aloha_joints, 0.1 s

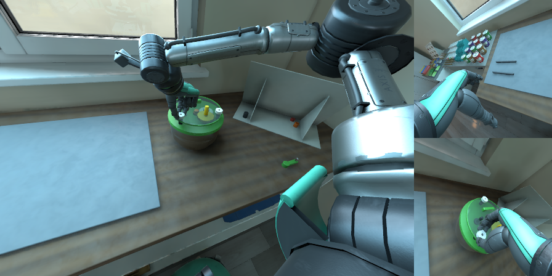R joints 134 45 -120 113 74 -95 121, 524 -228 156, 3 -3 -100, 54 -84 4, 15, tips 14 31 124, 23 59 125, 6 63 125, -10 41 56, -22 41 51. L joints 13 54 38 135 49 -115 38, 389 429 212, 0 0 -100, -86 -51 0, 96, tips 15 12 123, 21 -106 124, 4 -106 125, -13 -107 122, -28 -104 102. Torso joints 181. Base. Head -35 35. Camera 161 -49 447, 54 -47 -70, -56 -82 12
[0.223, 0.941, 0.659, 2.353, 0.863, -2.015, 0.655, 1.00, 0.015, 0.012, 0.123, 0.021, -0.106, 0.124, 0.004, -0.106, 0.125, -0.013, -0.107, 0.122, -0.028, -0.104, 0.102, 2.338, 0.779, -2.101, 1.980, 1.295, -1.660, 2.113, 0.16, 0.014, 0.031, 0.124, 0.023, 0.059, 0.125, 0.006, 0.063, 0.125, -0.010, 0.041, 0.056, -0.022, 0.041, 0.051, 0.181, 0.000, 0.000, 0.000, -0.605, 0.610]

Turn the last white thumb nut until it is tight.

[0.224, 0.942, 0.658, 2.355, 0.864, -2.017, 0.658, 1.00, 0.015, 0.012, 0.123, 0.021, -0.106, 0.124, 0.004, -0.106, 0.125, -0.013, -0.107, 0.122, -0.028, -0.104, 0.102, 2.350, 0.829, -2.105, 2.023, 1.249, -1.612, 2.023, 0.01, 0.019, 0.054, 0.116, 0.021, 0.051, 0.122, 0.005, 0.052, 0.121, -0.010, 0.043, 0.055, -0.022, 0.042, 0.050, 0.181, 0.000, 0.000, 0.000, -0.605, 0.609]
